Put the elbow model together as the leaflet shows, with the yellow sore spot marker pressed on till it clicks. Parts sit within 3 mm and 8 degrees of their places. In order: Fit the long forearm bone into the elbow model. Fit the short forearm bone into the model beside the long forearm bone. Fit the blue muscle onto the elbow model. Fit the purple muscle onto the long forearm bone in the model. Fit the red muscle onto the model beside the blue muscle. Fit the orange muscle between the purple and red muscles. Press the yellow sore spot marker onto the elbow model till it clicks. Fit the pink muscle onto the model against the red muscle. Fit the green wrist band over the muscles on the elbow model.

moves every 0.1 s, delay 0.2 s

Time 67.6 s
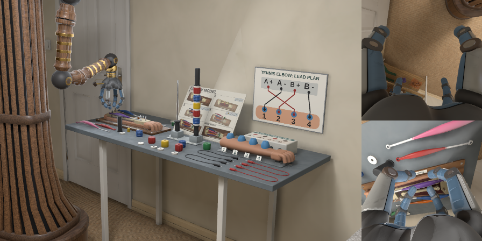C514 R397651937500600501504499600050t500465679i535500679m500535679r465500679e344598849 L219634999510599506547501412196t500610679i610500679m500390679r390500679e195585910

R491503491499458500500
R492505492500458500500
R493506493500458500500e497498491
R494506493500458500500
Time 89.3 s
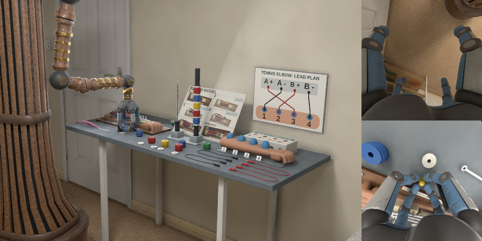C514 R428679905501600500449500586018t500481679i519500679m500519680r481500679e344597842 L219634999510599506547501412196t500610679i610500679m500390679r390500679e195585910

Rt500505500i494500500m500494500r506500500
Rt500502499i497500498m500496498r503500498
Rt500506496i491500494m500490494r509500494
Rt500510493i484500490m500483489r515500490
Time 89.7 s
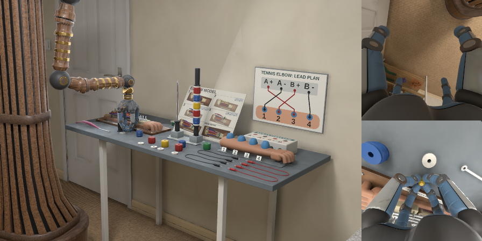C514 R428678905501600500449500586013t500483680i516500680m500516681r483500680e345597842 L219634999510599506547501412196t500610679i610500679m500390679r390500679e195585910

Rt500512492i482501489m500481488r518500489
Rt500512493m500482489r517500490
hold
Rt500511494
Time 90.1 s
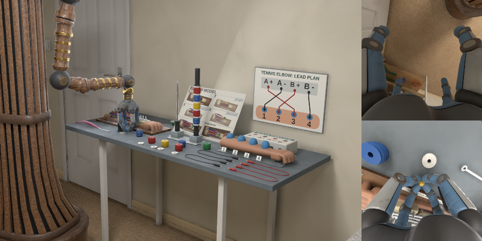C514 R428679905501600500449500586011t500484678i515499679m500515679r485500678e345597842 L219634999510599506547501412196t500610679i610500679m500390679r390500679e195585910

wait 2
R500493499
R500484499e498499503
R501473499
R501464499
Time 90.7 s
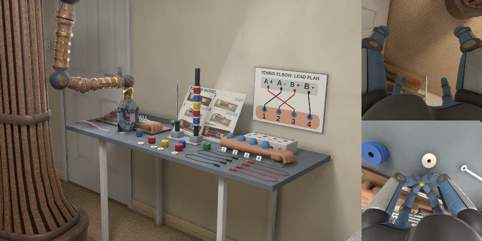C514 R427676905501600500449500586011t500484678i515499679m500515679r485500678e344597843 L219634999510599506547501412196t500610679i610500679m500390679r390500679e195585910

R500460500
R500460502500503501500
R500463511500508501500
R498469521500514501500
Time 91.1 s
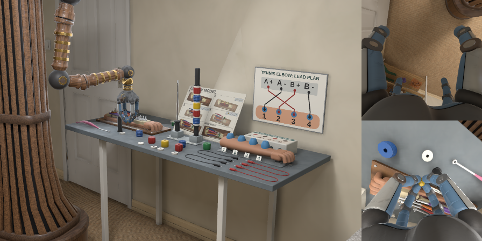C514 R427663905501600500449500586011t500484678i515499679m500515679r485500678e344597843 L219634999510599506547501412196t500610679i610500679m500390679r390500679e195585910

R491482532500518501500
R484494539500519500500
R480499542500520500500
R479500543500521501500
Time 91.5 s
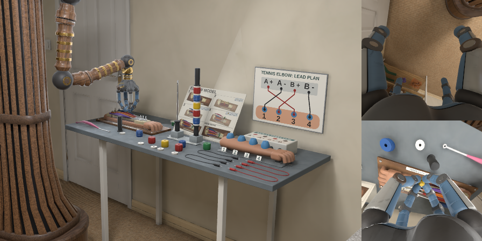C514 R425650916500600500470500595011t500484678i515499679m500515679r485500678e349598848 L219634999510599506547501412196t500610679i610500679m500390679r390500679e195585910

R479500543500522501500
R480500543501522500500
R480500543501521500500
R479500543501521501500
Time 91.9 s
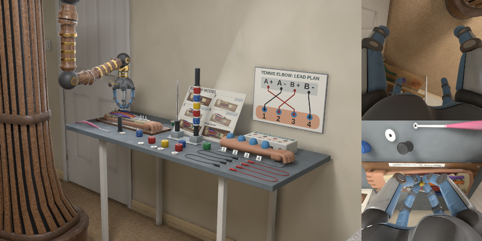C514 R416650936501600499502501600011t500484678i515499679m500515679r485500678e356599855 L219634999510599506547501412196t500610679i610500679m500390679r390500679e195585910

R479500543501521501500
R480501542501520500500
R483505536501516500500
R486510529502510501500
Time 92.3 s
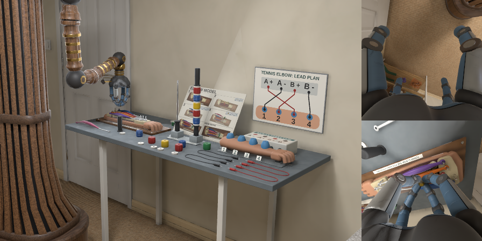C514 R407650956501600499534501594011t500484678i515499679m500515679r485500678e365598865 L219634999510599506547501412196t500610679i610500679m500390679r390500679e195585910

R490515521502505501500
R494516514
R497510506
R499503501501500500500
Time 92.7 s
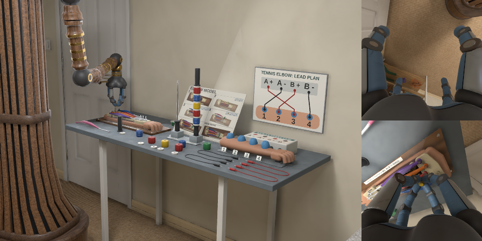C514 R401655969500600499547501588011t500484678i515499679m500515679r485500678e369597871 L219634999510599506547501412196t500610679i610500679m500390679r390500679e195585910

hold
hold
R501499499
hold
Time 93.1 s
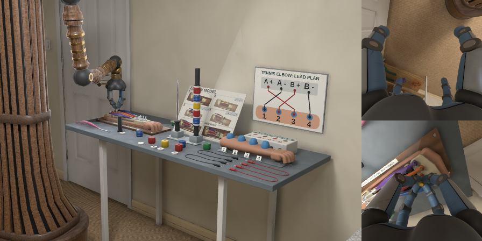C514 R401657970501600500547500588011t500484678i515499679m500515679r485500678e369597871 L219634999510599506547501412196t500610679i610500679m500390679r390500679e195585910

R501499499
R501499499
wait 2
R500503498
R500508498
R500510499
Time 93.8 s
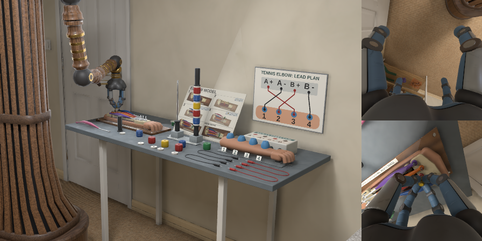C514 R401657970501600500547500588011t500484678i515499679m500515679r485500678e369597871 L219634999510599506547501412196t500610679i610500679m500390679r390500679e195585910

R500509499
R501505498
hold
hold
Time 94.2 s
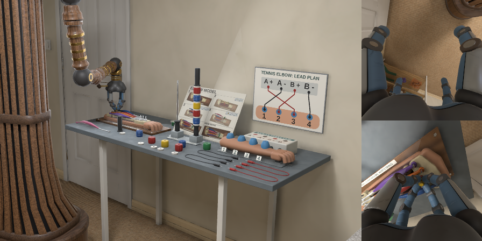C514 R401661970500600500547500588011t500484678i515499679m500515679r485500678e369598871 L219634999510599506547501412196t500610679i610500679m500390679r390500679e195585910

R500500499
Rt500515492i478501486m499478486r521499487
R501502499t500525484i464501473m499464473r535499474
R501504499t500533475i455501460m499454460r545499461
R501506499i455500460m500454459r545499460
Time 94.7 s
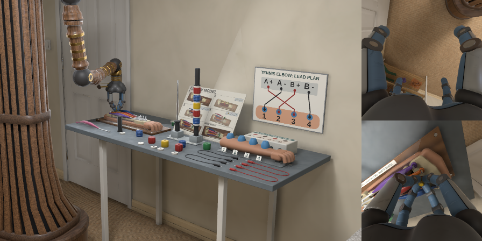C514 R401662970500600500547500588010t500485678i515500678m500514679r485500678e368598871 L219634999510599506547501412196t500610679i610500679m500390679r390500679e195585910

R501507499
R501510499
R501513499
R501514498r544500461
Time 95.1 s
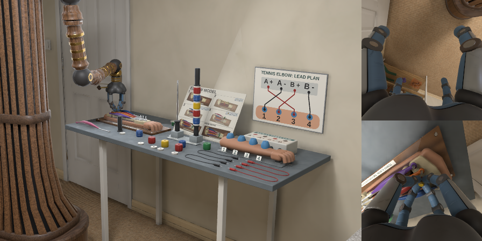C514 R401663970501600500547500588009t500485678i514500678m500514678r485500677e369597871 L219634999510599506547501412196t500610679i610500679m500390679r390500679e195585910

hold
hold
R501508499
R501505498
R501501498
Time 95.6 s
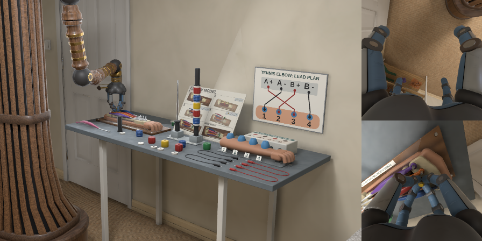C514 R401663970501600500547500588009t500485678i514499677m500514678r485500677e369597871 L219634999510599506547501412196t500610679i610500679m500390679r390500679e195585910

R501498499
R501497499
hold
hold
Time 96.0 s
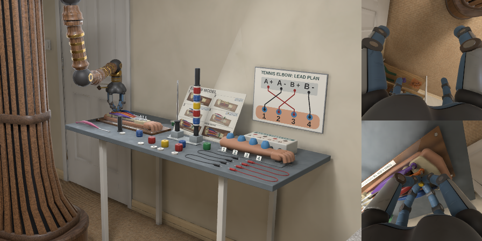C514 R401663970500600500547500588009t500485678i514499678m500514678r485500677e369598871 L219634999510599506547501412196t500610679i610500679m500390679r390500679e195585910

hold
Rt500525483i464500473m500463472r536500473
Rt500509495i486500492m500486492r514500492
Rt500499500i501500500m500501500r499500500
Rt500499500
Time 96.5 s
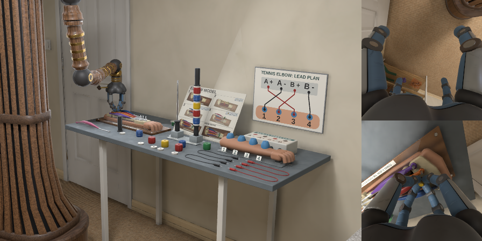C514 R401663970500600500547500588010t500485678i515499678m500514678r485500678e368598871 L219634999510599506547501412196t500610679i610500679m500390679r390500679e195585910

Rt500499499i501500499m500501499r499500499
Rt500499499i501500499m500501499r499500499
Rt500495499i505500499m500507499r495500499
Rt500491500i510501500m500510500r491500500
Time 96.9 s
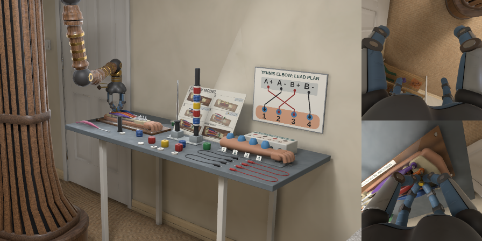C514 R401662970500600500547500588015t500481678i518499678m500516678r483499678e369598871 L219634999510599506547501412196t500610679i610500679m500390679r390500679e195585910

R500500498i509501501m500509501r492501501
Rt500497501i505501501
R500498499t500500501
R500489499500501500500r499500501
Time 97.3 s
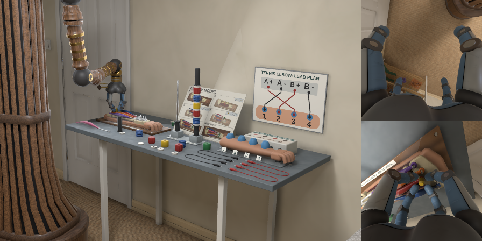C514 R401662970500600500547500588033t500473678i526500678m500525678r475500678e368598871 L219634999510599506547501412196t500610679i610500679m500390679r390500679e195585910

R499481498500502500500
R495481496500507500500
R491485494500512500500
R488488492500515500500
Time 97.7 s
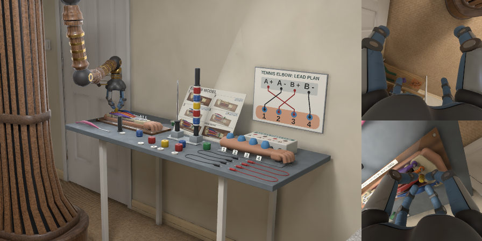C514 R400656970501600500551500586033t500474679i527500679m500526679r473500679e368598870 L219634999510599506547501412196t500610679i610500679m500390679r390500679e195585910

R486490490500517500500
R483491489500517500500
R481491489500517501500
R476491486500518501500
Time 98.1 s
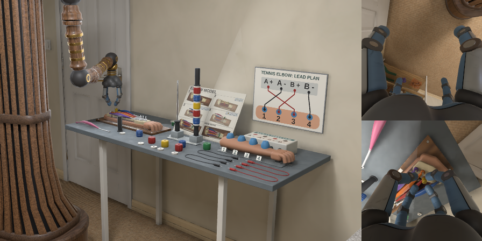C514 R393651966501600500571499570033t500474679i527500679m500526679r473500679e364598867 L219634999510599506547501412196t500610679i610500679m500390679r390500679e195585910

R472491484500518500500
R467493480500517500500
R465496476500517500500
R465501472500517501500
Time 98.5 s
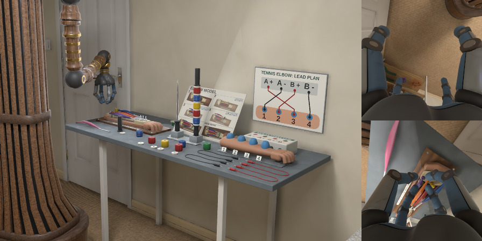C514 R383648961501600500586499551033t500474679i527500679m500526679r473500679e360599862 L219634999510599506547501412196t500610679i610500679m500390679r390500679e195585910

R467506469500517501500e473498470
R470511467500518500500
R473513467500517500500
R479516472499514500500
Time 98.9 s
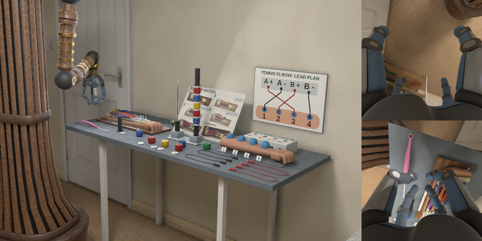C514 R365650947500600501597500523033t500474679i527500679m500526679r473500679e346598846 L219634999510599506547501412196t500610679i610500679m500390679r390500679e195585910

R485516479499511500500e492496479
R492510488e501498487
R498503495500501501500e502499496
hold
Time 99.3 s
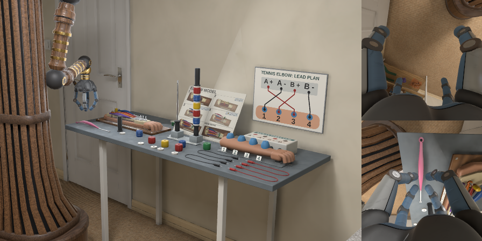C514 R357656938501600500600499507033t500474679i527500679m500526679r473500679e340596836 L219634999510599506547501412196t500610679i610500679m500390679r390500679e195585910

hold
R501517500t500497500i503500500m500503500r497500500
R501533500500501500500t500491500i508500500m500509500r492500500
R502538499t500491500i509500500m500509500r491500500
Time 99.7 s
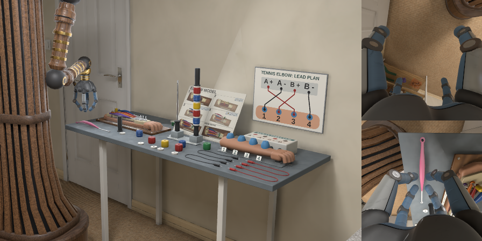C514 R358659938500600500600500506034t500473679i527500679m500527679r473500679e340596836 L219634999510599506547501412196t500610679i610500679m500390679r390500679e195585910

R502535499
R501528499
R500519499
R500509499
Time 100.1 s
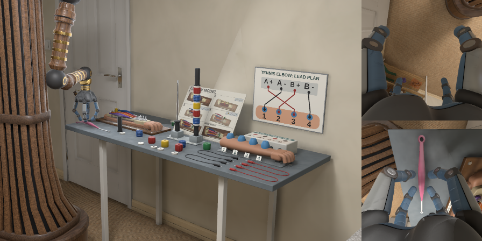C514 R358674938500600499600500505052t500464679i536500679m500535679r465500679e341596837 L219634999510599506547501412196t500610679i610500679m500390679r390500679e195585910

hold
R500500499501500500500
hold
R501499499
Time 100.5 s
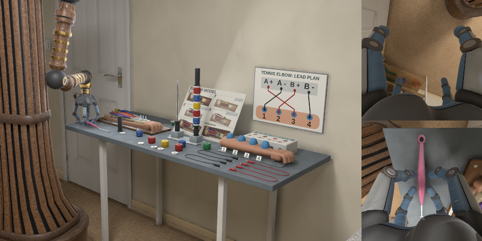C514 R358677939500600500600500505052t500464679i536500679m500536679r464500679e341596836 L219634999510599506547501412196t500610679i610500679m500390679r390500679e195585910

Rt500503500i498500500m500498500r503500500
Rt500505500i496500500m500496500r505500500
Rt500505500i496500500m500496500r505500500
Rt500505500i496500500m500495500r506500500
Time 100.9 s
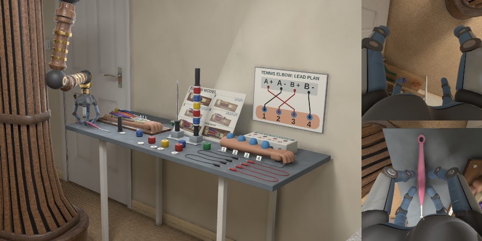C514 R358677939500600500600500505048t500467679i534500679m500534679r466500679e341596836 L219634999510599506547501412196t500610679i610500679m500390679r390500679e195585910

Rt500505500i496500500m500495500r506500500
Rt500505500i496500500m500495500r506500500
Rt500505500i495500500m500495500r506500500
Rt500505500i495500500m500495500r506500500
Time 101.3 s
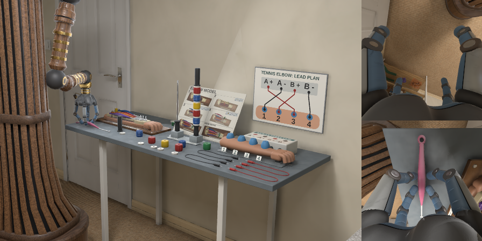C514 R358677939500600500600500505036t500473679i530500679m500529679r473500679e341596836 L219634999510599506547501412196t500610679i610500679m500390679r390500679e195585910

Rt500501500i495500500m499500500r501500499
Rt500503498i496500498m499495498r505500497
Rt500506496i492499495m500491495r510500494
Rt500509495i489499493m500487493r514501493
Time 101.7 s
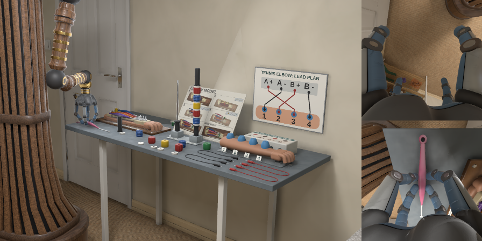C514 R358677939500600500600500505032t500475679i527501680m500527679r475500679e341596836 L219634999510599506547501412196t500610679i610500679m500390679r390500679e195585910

Rt500508496m500488494r512501494
Rt500507497i490499495m499489495r511502495
hold
Ri490498496m498489495
hold
R500498499
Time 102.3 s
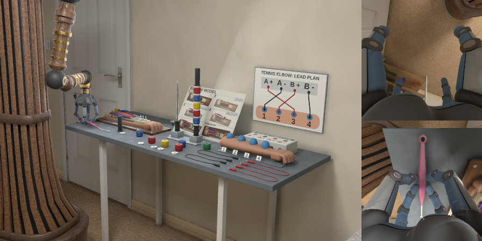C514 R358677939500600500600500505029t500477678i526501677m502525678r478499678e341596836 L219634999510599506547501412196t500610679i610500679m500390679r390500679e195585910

R501487499
R502475502
R506467514i490497495m497490495r510503495
R512465526500501500500
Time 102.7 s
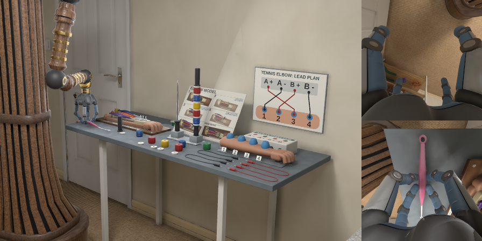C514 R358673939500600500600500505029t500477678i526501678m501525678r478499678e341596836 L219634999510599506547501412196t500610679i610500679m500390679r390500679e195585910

R520469533
R527474534499501500500
R535477529500501500500
R541478522500502500500
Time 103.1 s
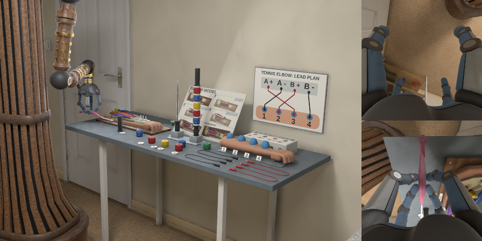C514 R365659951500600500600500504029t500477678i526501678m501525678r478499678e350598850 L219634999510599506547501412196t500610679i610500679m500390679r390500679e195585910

R545479514i491496496r510504496
R547481508500502500500
R550486507501503500500
R551491507500503500500
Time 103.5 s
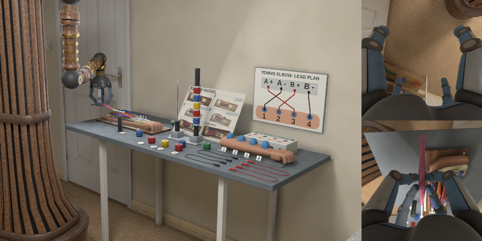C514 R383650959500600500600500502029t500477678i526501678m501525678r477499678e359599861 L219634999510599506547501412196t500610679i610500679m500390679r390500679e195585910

R551497506500503500500
R549503505m496490495
R537513503500501500500
R522519500500501499500
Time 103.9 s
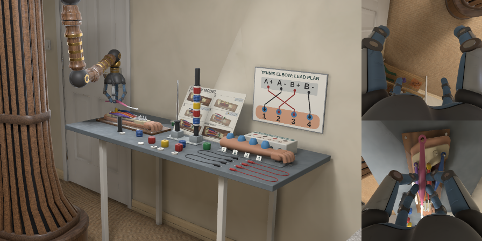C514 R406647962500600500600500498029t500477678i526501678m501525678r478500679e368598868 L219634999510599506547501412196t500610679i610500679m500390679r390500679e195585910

R510513499
R503504498
hold
Ri491495495m495490495r510505495
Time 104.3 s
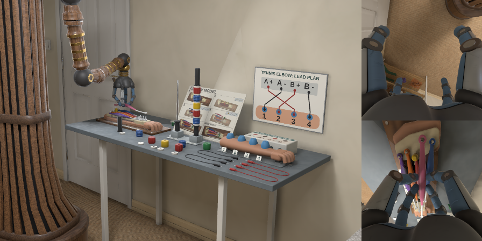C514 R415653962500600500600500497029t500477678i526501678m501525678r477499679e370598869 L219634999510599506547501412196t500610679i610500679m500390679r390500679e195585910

hold
hold
R500500499
hold
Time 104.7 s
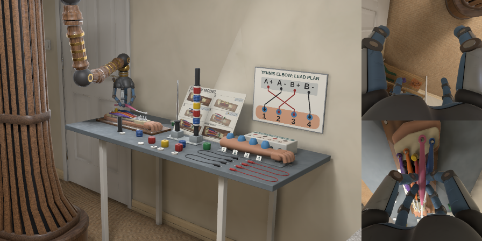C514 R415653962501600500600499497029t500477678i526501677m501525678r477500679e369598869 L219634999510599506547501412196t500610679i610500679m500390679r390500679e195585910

hold
hold
R500504497
R499508497
R500510497
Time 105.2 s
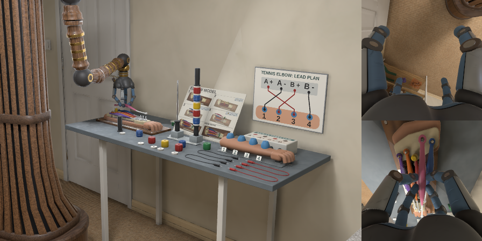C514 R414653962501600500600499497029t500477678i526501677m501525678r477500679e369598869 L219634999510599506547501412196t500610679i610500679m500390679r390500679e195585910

R501511498
R501512499
R500510499
R500506499
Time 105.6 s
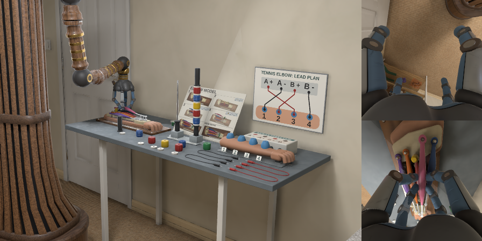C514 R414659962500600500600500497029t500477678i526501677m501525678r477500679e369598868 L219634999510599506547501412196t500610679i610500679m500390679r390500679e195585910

Rt501508496i491494497m494490496r510506495
hold
hold
Rt500504498i495497498m497495498r505503498
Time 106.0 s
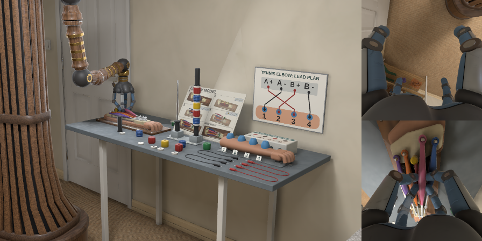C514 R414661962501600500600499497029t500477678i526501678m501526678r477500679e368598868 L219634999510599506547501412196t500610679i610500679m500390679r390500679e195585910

Rt500499500i500500499m500500499r500499500
Ri501500500m500501500r499500500
Rt500498500i502500500m500502500r498500500
Rt500498500i502499500m499502500r498501500
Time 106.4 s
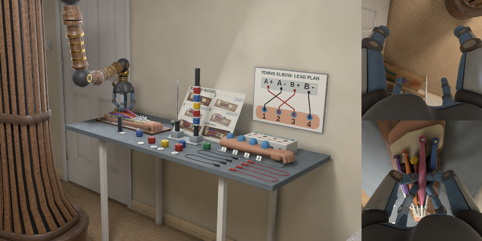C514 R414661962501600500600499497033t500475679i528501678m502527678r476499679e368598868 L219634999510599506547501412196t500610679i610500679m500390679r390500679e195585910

Rt500497500i503499500m499503500r497501500
Rt500491500i510499500m499510500r489501500
Rt500486500i516499500m499514500r485500500
Rt500483500i519499500m499517500r481500500
Rt500482500i519500501m499518501r481500500
Rt500486500i515500501m500515501r482500500
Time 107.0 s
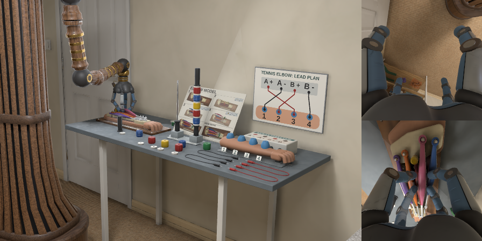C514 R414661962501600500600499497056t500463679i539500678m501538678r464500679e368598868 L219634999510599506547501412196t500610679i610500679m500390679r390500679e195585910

Rt500491500i507500500m500508500r486500500
Ri502500500r494500500
Rr499500500
R502493499
